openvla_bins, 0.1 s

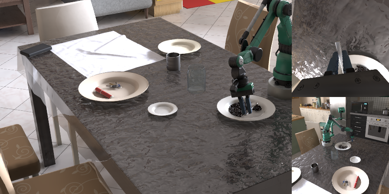R 356 47 1664, 26 94 23, -90 14 42, 10. Camera 884, -5 -89 -45

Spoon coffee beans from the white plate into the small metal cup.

128 125 126 120 131 118 0
